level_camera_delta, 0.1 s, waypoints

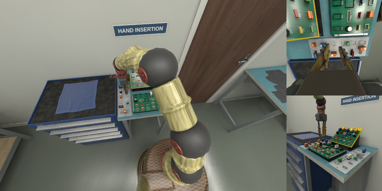R -140 716 522, 1 100 -1, 14 -1 -99, 34. Camera 820, 0 84 55, 100 0 0

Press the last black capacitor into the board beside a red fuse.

R457506530501500501500
